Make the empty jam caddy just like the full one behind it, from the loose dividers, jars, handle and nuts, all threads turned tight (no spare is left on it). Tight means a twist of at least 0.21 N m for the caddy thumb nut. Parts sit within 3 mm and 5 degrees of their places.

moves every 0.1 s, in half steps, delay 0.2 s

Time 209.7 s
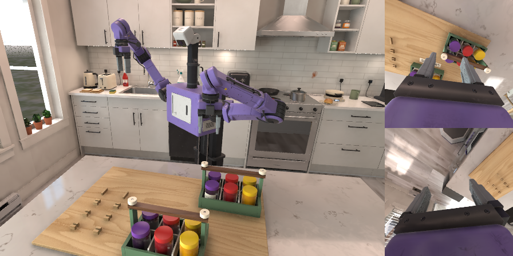C521 R406542571500600500561500421094e417524645 L517587471500600500600500495060e589570491

hold
hold
hold
hold
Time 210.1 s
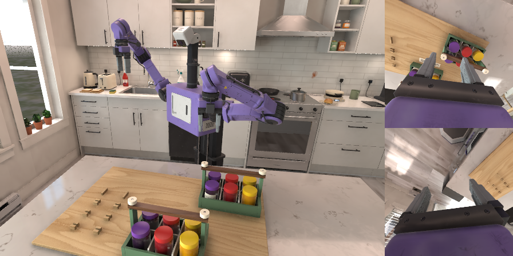C521 R406542571500600500561500421094e417524645 L517586471500600500600500496060e589571490

hold
hold
hold
hold
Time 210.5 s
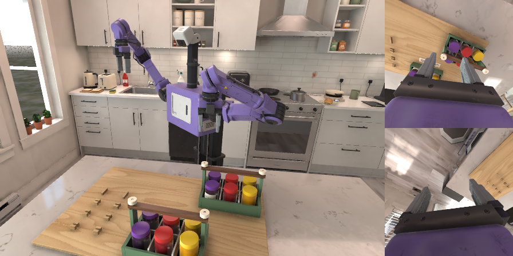C521 R406542571500600500561500421094e417524645 L517586471500600500600500496060e589571490

hold
hold
hold
hold
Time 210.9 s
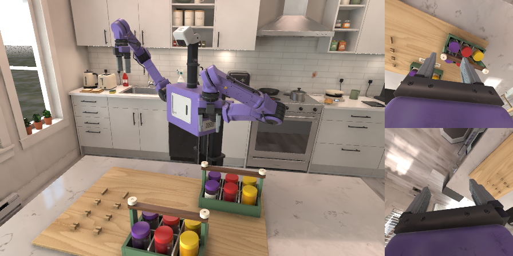C521 R406542571500600500561500421094e417524645 L517586471500600500600500496060e589571490

done
